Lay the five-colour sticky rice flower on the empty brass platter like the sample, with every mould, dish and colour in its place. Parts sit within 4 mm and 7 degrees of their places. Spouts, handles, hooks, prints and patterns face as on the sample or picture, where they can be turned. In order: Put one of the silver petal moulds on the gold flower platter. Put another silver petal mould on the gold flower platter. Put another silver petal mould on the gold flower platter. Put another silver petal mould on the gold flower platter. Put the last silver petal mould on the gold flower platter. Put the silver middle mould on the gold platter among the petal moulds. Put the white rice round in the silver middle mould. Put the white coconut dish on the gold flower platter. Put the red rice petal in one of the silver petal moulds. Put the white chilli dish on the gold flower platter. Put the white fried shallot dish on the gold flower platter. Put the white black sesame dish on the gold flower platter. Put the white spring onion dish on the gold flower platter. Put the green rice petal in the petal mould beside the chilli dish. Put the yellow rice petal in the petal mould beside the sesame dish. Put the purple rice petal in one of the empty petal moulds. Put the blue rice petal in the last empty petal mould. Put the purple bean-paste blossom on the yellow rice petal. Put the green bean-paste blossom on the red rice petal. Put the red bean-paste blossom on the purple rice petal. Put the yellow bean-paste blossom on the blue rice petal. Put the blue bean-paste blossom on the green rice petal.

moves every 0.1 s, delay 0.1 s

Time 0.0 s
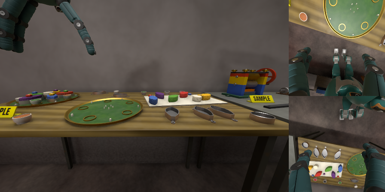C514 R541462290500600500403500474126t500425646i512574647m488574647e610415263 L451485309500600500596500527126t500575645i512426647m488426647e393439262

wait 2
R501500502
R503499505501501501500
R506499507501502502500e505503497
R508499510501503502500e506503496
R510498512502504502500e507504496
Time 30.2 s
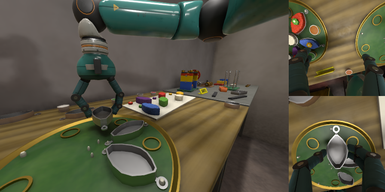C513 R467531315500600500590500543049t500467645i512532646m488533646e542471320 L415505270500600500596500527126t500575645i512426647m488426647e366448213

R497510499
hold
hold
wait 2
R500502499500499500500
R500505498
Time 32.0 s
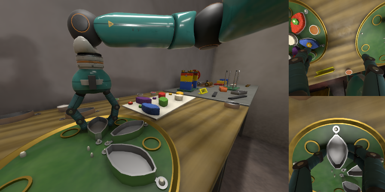C513 R466538315500600500590500544050t500466645i512533646m488533646e541475319 L415505270500600500596500527123t500571646i512431647m488431647e366448213

Rt500498500i500502500m500502500 L500500501500499500500t500490500i500511500m500511500
R500500500t500497500i500503500m500503500 L501501505500496500500t500493500i500511500m500511500
R500497500t500496500i500504500m500504500 L503503511500492500500t500494500i500511500m500511500
R501491500t500488500i500512500m500512500 L506506519500485500500t500494500i500511500m500511500
R504485500t500488500i500512500m500512500 L508508527500478500500t500494500i500504500m500504500
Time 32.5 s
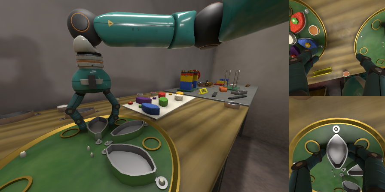C513 R466536315500600500590500544060t500460646i512538647m488538647e541474320 L416507274500600500592500538092t500557646i512448647m488448647e366449219

R514477499i500510500m500510500 L510510535500472500500t500493500i500504500m500504500
R526470498 L511511541501468500500t500501500i500502500m500502500
R541469497 L513512545501464500500t500493501i500510500m500510500e511506543
R553473496 L514512547501462500500t500497500i500501500m500501500e516505545
R559478495 L514513548501461500500i500502500m500502500
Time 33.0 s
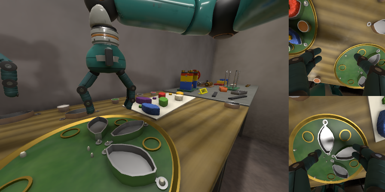C513 R483522313499600500590501544079t500451646i512547647m488547647e558466321 L423513296500600500554500584078t500550647i512456647m488456647e371453242

R561482495e558486493 L514513548501461500500t500499499i500496500m500496500
R561483495500499499500e560484487 L513513548500461500500
R561483494 L514513548500461500500
R561483494 L514514547501462500500
R562485494 L514517546501462500500
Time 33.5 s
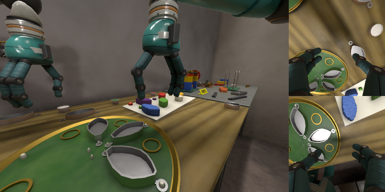C513 R516513310499600501590501544079t500451646i512547647m488548647e590460313 L430521322500600499485501599080t500549646i512452647m488452647e384459263

R561483495 L512515542501466500500
R560484495 L510516536501471501500
R555488495 L507516526501478501500
R546492495 L505514518501485500500
R531498497 L503510511500491500500
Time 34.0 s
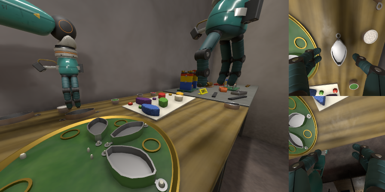C513 R545506307499600500590501544079t500451646i512547647m488548647e618452289 L435529339499600500440500580080t500549646i512452647m488452647e397464275

R518503499 L501507506500496500500
R508504500 L500504502
R502502500500500499500 L500502501
hold
hold
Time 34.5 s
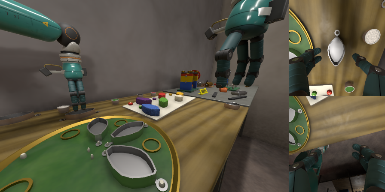C513 R550507307500600500590500544079t500451646i512547647m488548647e622451284 L435531341499600500438500578080t500549646i512452647m488452647e398465276

hold
L500502499500499500500t500494500i500504500m500504500
L500505499
L500508500i500504500m500504500
L501510500i500504500m500504500
L501512500t500496500i500505500m500505500
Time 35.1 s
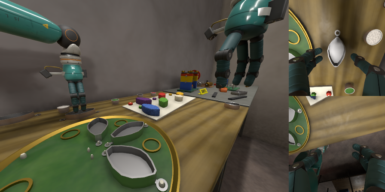C513 R550507307500600500590500544079t500451646i512548647m488548647e622451284 L435534341499600500437500578071t500544646i512456647m488456647e398467276

L500513500t500496500
L500512500t500496500i500505500m500505500
L500509500t500495500i500505500m500505500
L500505500t500495500i500505500m500505500
Lt500495500i500505500m500505500
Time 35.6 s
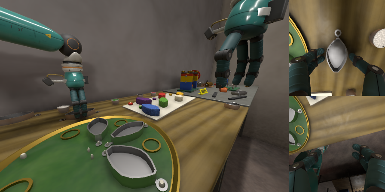C513 R550507307500600500590500544079t500451646i512548647m488548647e622451284 L436540341499600499437500578059t500538646i512462647m488462647e399470277

Lt500495500i500505500m500505500
Lt500495500i500505500m500505500
L500499500t500498500i500505500m500505500
L500497500t500497499i500502499m500502499
L500492500t500492499i500505499m500505499
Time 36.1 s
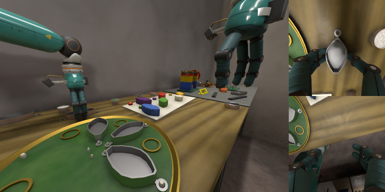C513 R550507307500600500590500544079t500451646i512548647m488548647e622451284 L436540341499600500437500578051t500535646i512467647m488467647e399469277

L501486498501501500500t500487497i500508498m500508498
L503478490501503500500
L507472480500507500500t500488497i500510498m500510498
L513475466500512500500
L518483453499516500500
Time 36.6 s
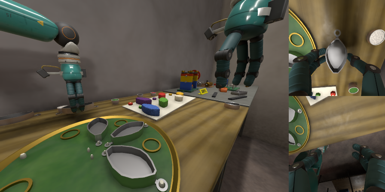C513 R550507307500600500590500544079t500451646i512548647m488548647e622451284 L438529335500600501443499582049t500533645i512467647m488467647e393463272

L520492446499517500500e482488483
L521497445500518500500e484490484
L521502444500519500500e486495486
L520505446499518500500e491500491
L517511455499515500500e496503496
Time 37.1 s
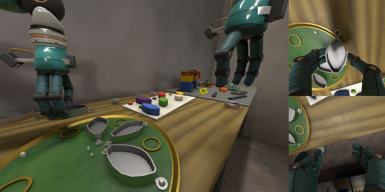C513 R550506307500600500590500544079t500451646i512548647m488548647e622451284 L449526306499600501473499596049t500533645i512467647m488467647e386459265

L514517465499512500500e497507499
L508517479499507499500e499507500
L504514491499503499500
L501508498
hold
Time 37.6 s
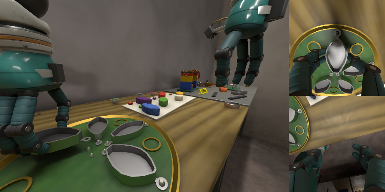C513 R550506307500600500590500544079t500451646i512548647m488548647e621451284 L454533292500600500487500599049t500533645i512467647m488467647e385462265

hold
L500500501
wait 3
L501502499
L502505499500501500500
L502507499
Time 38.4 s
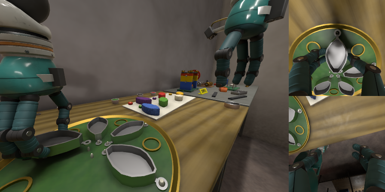C513 R550506307500600500590500544079t500451646i512548647m488548647e622451284 L454534292500600500488500599049t500533645i512467647m488467647e385463265

L501508500
L500507500
L499505500
L499503500
hold
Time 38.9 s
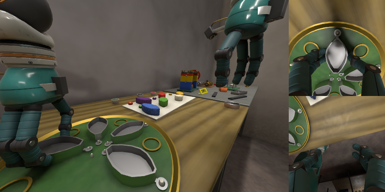C513 R550506307500600500590500544079t500451646i512548647m488548647e622451284 L454538292500600500488500599049t500533645i512467647m488467647e385464266

L500500500
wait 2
L500501500t500494499i500505499m500505499
Lt500501500i500501500m500501500
Lt500502500i500498500m500498500
Lt500503500i500497500m500497500
L500500500t500503500i500496500m500496500
L500497500t500508500i500492500m500492500
L500492500t500510500i500490500m500490500
L497487502500499500500
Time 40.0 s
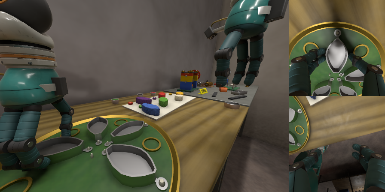C513 R550506307500600500590500544079t500451646i512548647m488548647e622451284 L454537292500600500488500599065t500542646i512459647m488460647e385464265

L488481507500495500500
L477476512500492500500
L464480519500487500500
L454488525500484500500
L448495528500482500500
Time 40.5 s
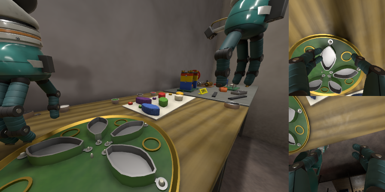C513 R550506307500600500590500544079t500451646i512548647m488548647e621451284 L439527300500600500470500595074t500546645i512455647m488455647e379459257

L447498529500481500500e489496483
L448500529500481501500
L448500529500482501500
L448500528500482500500
L448500529500481500500
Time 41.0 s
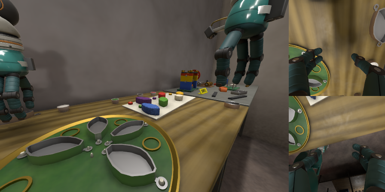C513 R550506307500600500590500544079t500451646i512548647m488548647e621451284 L411527316500600500440501580074t500546645i512455647m488455647e375459251

L449501529500481500500
L450502528501482501500
L456506525501484501500
L464510520500487500500
L477512513500492500500
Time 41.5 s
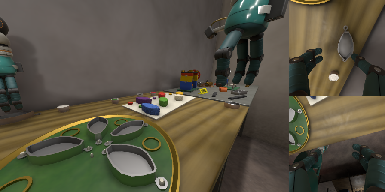C513 R550506307500600500590500544079t500451646i512548647m488548647e622451284 L386529330501600499418501557074t500546645i512455647m488455647e378463256

L489511506501496501500
L497507502
hold
hold
hold
hold
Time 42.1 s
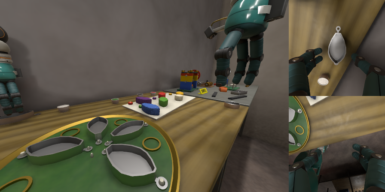C513 R550506307500600500590500544079t500451646i512548647m488548647e622451284 L383532332500600500416500554074t500546645i512455647m488455647e378465257

L499504500t500495500i500505500m500505500
L499509500
L499513500t500495500i500505500m500505500
L500513501t500495500i500505500m500505500
L500511501t500495500i500505500m500505500
L500508500t500495500i500505500m500505500
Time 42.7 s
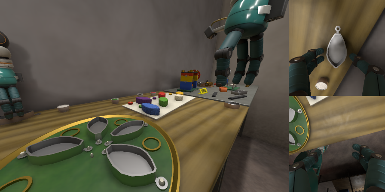C513 R550506307500600500590500544079t500451646i512548647m488548647e622451284 L383537332500600500416500554062t500540646i512461647m488461647e378467258

L500505500t500495500i500505500m500505500
Lt500495500i500505500m500505500
Lt500495500i500505500m500505500
Lt500499500i500505500m500505500
L500498500t500497500i500502500m500502500
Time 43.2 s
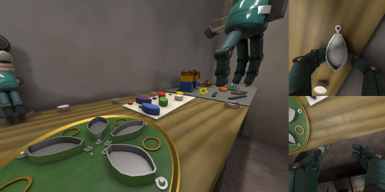C513 R550506307500600500590500544079t500451646i512548647m488548647e622451284 L383539332500600500416500555051t500535646i512467647m488467647e378468258

L500496500t500492498i500504499m500504499
L500492499500501500500t500487497i500507498m500507498
L502486498500503500500
L509477494500508500500t500488498i500509499m500509499
L518471488500516500500i500509499m500509499e495482491
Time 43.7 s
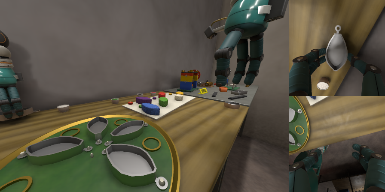C513 R550506307500600500590500544079t500451646i512548647m488548647e622451284 L385533331500600500419500559049t500533645i512467646m488467646e378465256

L532475479500529500500e492481484
L543483471500539500500
L548492467499544500500
L550497467499545500500
L551500467499546500500
